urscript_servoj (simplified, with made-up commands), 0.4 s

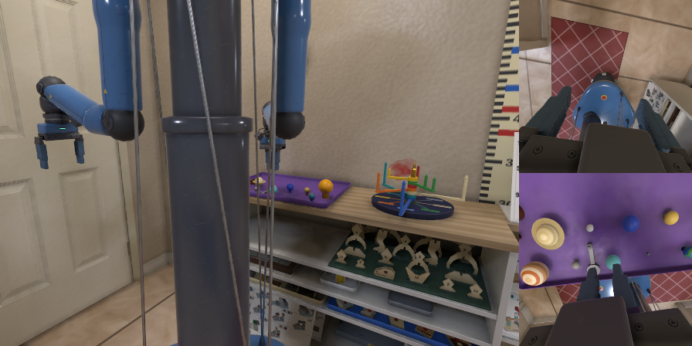R joints 4 -4 108 -2 -103 33, 416 -257 118, 0 -2 -100, -60 -80 2, 22. L joints 53 -5 119 1 -112 -3, 279 451 186, 2 3 -100, 76 -65 0, 94. Torso joints 768. Base. Camera -702 -29 339, 97 -15 -21, -15 -99 -1
right: servoj([0.0621, -0.0736, 1.8776, -0.0334, -1.7974, 0.5698])
right: rq_move(195)
left: servoj([0.9318, -0.0948, 2.0771, 0.0188, -1.9562, -0.0555])
left: rq_move(0)
set_torso([0.768])
set_base([0.000, 0.000, 0.0000])

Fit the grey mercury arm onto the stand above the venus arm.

right: servoj([-0.0089, -0.0452, 1.6780, -0.0187, -1.6218, 0.7404])
left: servoj([0.9333, -0.0950, 2.0773, 0.0198, -1.9564, -0.0564])
set_base([0.000, 0.000, -0.0001])
